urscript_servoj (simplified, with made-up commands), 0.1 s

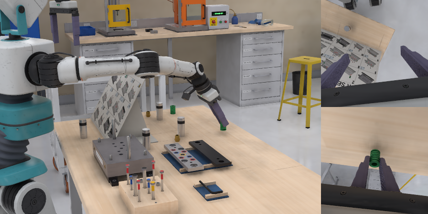R joints 94 45 -113 55 -99 53 49, 686 -487 52, 43 -25 -87, 50 87 0, 24. L joints 144 24 -104 91 139 -99 65, 363 87 380, 0 0 -100, 0 100 0, 128. Torso joints 377. Base. Camera -876 -1539 636, 72 64 -27, 66 -75 -3
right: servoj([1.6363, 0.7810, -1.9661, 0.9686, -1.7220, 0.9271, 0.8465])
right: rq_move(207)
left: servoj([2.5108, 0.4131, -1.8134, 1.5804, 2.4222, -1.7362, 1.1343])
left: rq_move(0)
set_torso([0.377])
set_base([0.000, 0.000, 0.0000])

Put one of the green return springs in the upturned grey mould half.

right: servoj([1.6892, 0.7937, -1.9511, 0.9868, -1.7140, 0.9859, 0.8266])
right: rq_move(255)
set_base([0.000, 0.000, -0.0003])
